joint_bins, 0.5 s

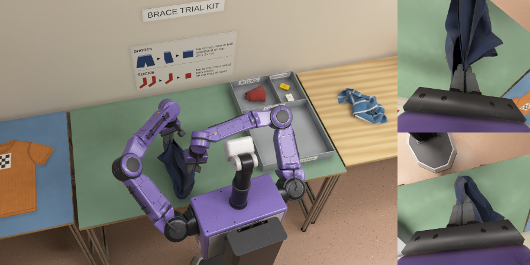R joints 126 13 86 108 97 87 -105, 324 92 231, 2 19 -98, 13 97 19, 5. L joints 135 28 56 91 -20 -104 92, 506 138 231, -2 7 -100, -18 98 7, 7. Torso joints 674. Base. Camera -582 402 1770, 56 -21 -80, -34 -94 1

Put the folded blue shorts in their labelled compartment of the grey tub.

133 130 138 118 138 151 61 8 159 156 116 152 140 129 164 13 128 128 128 128
